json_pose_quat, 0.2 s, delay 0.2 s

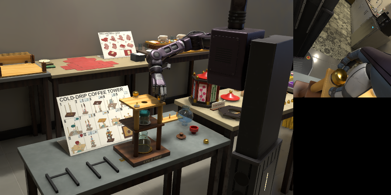R 367 39 302, 0 0 -100, -82 57 0, 40, tips 13 13 104, 20 65 105, 5 65 105, -8 34 56, -17 32 50. Base. Camera -463 1128 777, 61 -72 -33, -76 -65 3
{"arm": {"position": [0.367, 0.039, 0.302], "rotation": [0.000, 0.465, -0.885, -0.001], "gripper": 0.040, "thumb": [0.013, 0.013, 0.104], "index": [0.020, 0.065, 0.105], "middle": [0.005, 0.065, 0.105], "ring": [-0.008, 0.034, 0.056], "little": [-0.017, 0.032, 0.050]}, "base": [0.000, 0.000, 0.000]}

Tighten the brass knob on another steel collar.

{"arm": {"position": [0.365, 0.040, 0.302], "gripper": 0.026, "thumb": [0.012, 0.020, 0.104], "index": [0.020, 0.057, 0.105], "middle": [0.005, 0.059, 0.105], "ring": [-0.008, 0.035, 0.056], "little": [-0.017, 0.033, 0.049]}}
